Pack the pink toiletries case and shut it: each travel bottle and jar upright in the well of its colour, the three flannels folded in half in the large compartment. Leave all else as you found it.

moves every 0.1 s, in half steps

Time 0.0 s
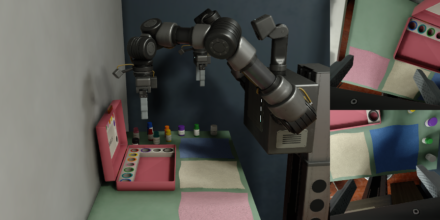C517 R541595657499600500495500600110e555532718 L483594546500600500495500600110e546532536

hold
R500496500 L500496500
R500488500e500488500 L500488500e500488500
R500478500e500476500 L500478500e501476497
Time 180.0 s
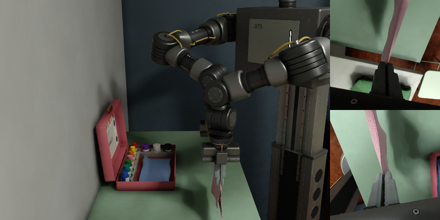C517 R545640557500600500400500504002e501546590 L541640505500600500600500495002e589542481

B500500493
B500500481
B500500467
R496500505499500498500 L496500505 B500500454
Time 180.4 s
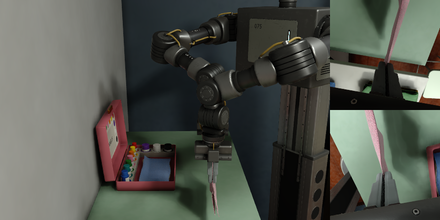C517 R541640562499600500401499511002e500546596 L534641510500600500599500489002e582542483

B500500443
B500500436
B500500429
B500500425
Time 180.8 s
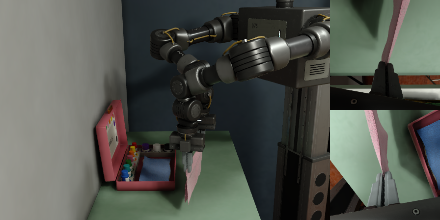C517 R533640581500600499405500531002e499546621 L515641531500600500595500469002e559542494

L500498500 B500500423
B500500424
B500500427
L501500502 B500500433
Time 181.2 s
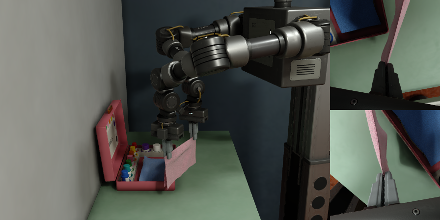C517 R528640602500600499414500551003e505546650 L500640558500600500586500449002e534542512

B500500441
B500500450
L502500496 B500500461
B500500474
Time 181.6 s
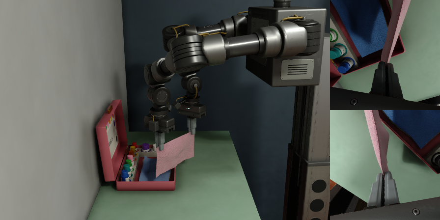C517 R528640616500600499422500562003e512546668 L494640576500600500578500438002e519542528

R501500497 L499500496 B500500488
L501500494
hold
hold
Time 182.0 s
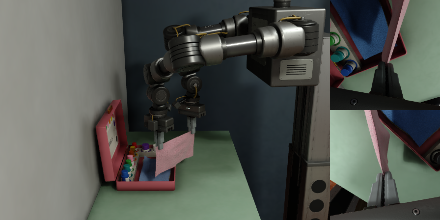C517 R528640617500600499423500563003e513546670 L494641577500600500577500437002e518542529

hold
hold
hold
hold
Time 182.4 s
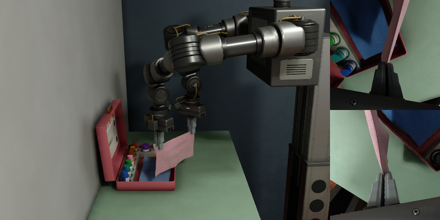C517 R528640617500600499423500563003e513546670 L494641577500600500577500437002e518542529

hold
hold
R499500503500496500500 L504500499500496500500
R496500508500492500500 L510500500500492500500
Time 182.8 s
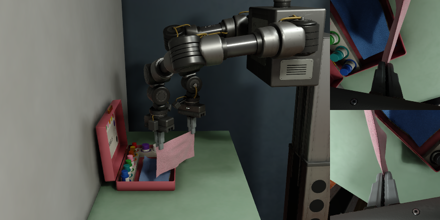C517 R528641617500600499421500562003e513546670 L494641577500600500579500438002e518542529

R492500513500486500500 L518500502500486500500
R488500518500478500500 L527500504500478500500
R486500522500472500500 L534500504500472500500
R484500523500468500500 L538500503500470500500
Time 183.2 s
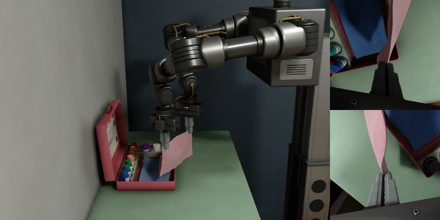C517 R525641621500600499412500547003e513545674 L500641578499600500588500452002e518544527

R482500524500468500500 L540500502500468500500
R481500525500468500500 L541500504500466500500
R482500527498466501500 L540502502499466498500
R484502526498466501500 L540502502501468497500
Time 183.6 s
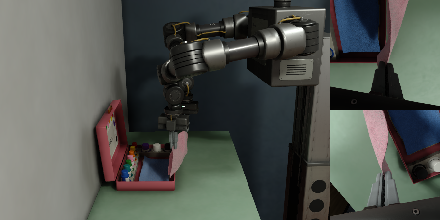C517 R521641626500600499403500524002e513543679 L509641578500600500597500475002e519546525

R484504523500470500500 L537504504502470499500
R483508521500472500500 L533508502500472500500
R487516516500478500500e501500512 L524516500500478500500
R491526511500486500500e501508502 L514524500500484500500
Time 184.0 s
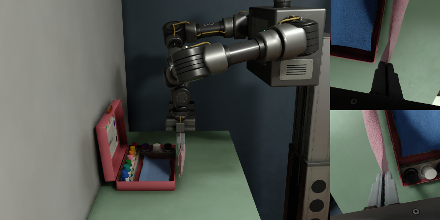C517 R518643631500600499400500506002e513543683 L515643579500600500600500493002e520550523

R489532505501492502500 L503532501
R485536503 L491538501
R478532503 L478534500
R471528503 L470530501
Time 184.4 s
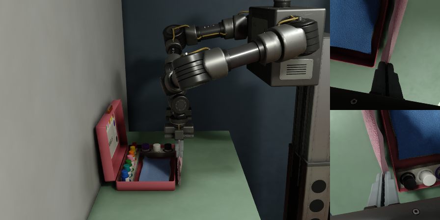C517 R514650631500600500400500504002e513547682 L512651579500600500600500495002e521555525

R465528502 L465526502
R465526502 L465526502e498508516
R467528501 L465528502e498508518
R467530501 L467530501
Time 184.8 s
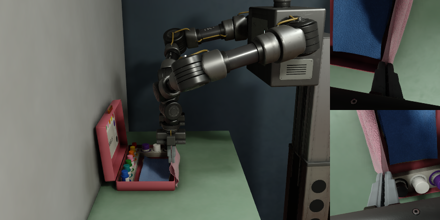C517 R507657631500600500400500504002e514551681 L504657579500600500600500495002e520557528

R468532502 L470532501
R470532501 L470532501
R470532501 L470532501
R470530501 L470530501
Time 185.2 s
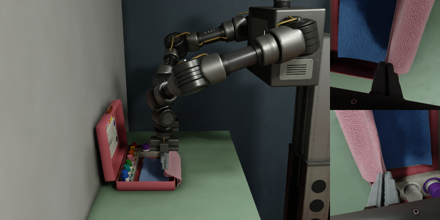C517 R500664632500600500400500504002e515556678 L498664579500600500600500495002e521561533

R470528501 L471528503
R471524503 L470524501
R470522501 L470522501
R470520501 L470518501
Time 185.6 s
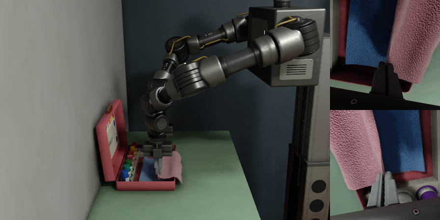C517 R493669632500600500400500504002e516560675 L491669580500600500600500495002e521565538

R470518501 L471518500
R472516502 L471516500
R474514501 L472514502
R475510502 L475510502500498500500
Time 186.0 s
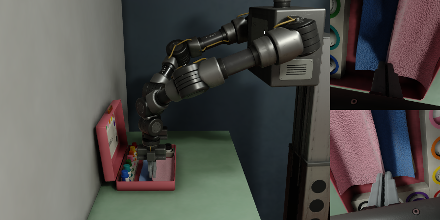C517 R487672632500600500400500504002e517563670 L485672580500600500600500495002e522567545

R477508501 L477508501
R477506501 L478506500
R478506500 L479506502
R478506500 L478506500
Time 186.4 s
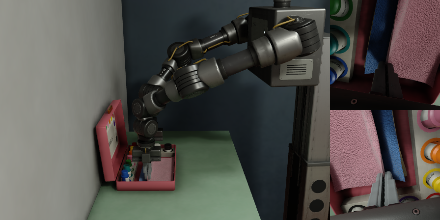C517 R483674632500600500400500504002e518565666 L481674580500600500600500496002e523569551

R479506502 L479506502
R481504501 L481504501
R484502501 L484502501499500503500
R487502502 L486502500
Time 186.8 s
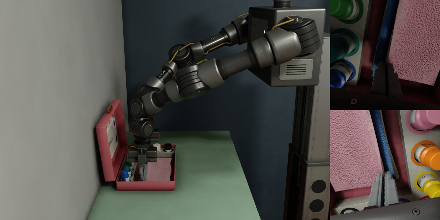C517 R479674633500600500400500504002e519567662 L477675580500600500600500496002e524571558

R492502498 L490502500
R496502501 L494500502
R497500502
hold
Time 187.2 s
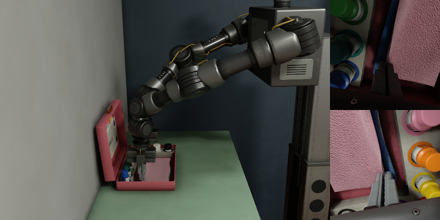C517 R478675633500600500400500504002e520568660 L476675580499600500600501496002e525572561

hold
L499500498
hold
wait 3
R500500500500500500513 L500500500500500500514
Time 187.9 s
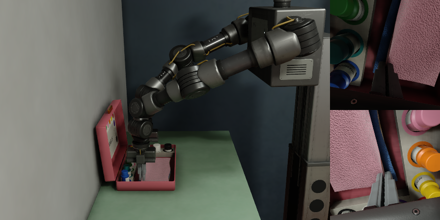C517 R478675633500600500400500504002e520568660 L476675580499600500600501496002e525572561

hold
hold
hold
hold
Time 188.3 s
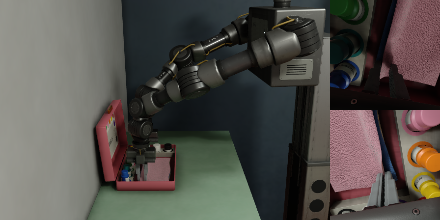C517 R478675633500600500400500504002e520568660 L475675580499600500600501496016e525572562

hold
hold
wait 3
R500498500 L500498500
R498494501 L498496501
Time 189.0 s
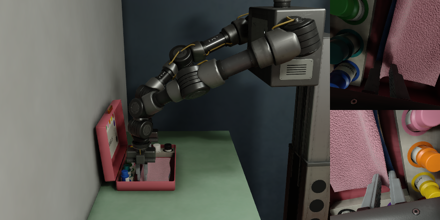C517 R478675633500600500400500504015e520568660 L475675580499600500600501496016e525572562

R496490501 L496490501
R493486500 L493484500
R494478499 L493478500
R494470499 L496472501
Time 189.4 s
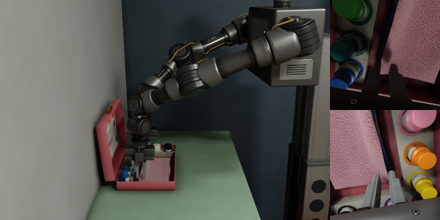C517 R476672633500600500400500504015e519566661 L474672580499600500600501496016e524570561

R498462501 L499462498
R504456499 L504456499
R509448499 L509448499
R516444499499502498506 L517444496
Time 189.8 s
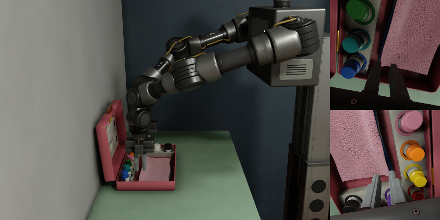C517 R477663633500600500400500504015e516558666 L475663580499600500600501496016e520562552

R518442498497506499500 L522442485502500499500
R518444498496510501517 L522446475504500499500e490454425
R512446497494518502500 L521450459508500497500
R508450494492524503512 L521456449511500498500
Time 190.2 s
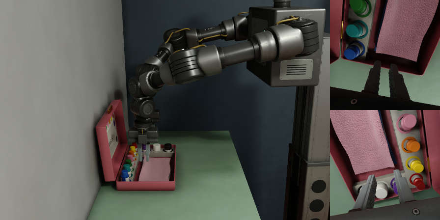C517 R480651632499600497401499512032e513550676 L479651575499600503600501496016e518553536

R505454494491528504500 L522462439511500498500
R504454495491528504513 L519462436511500498500
R504454495489528502500 L519464436512500499500
R502454496489530502512 L519462436512500499500
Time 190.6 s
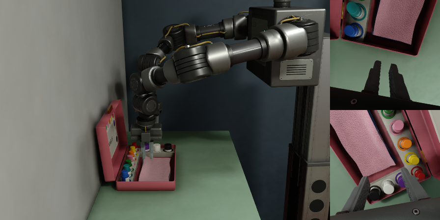C517 R481640631494599490405498532057e513545685 L483643562500599511600501496016e522548515

R504456495489530502500 L519462436512500499500
R504454495491530504512 L519462436511500498500
R504454495491528504500 L518462434511500498500
R501456494491528504510 L518462437512500499500
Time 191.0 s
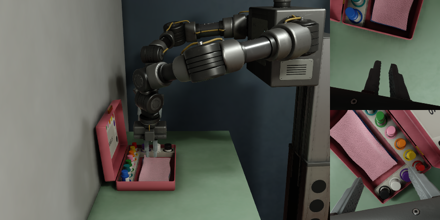C517 R482631630489598485415498552081e514542692 L487635549500598519600501496016e530543498

R501460497492526503500 L517466443512500499500e538474438
R502466496492522503503 L515472451509500499500e531478453
R502476496494516502500 L511478466506500498500
R502486499496510501500 L507488481
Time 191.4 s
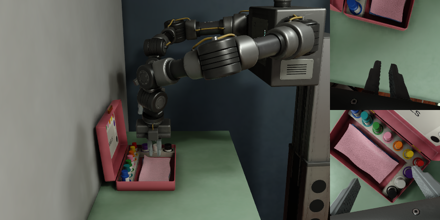C517 R482624629484597482425500566094e514540696 L491629538500597525600501496016e537539487

L502494492
hold
hold
hold
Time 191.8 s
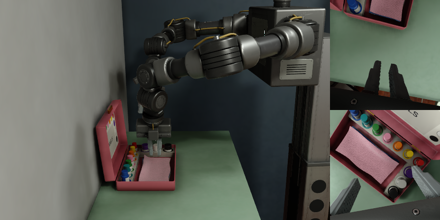C517 R482623629483597481426500567094e515540697 L491628537501597525600500496016e537539486

hold
R499498491498498501500
R490494468493496507500
R482486435487490516500
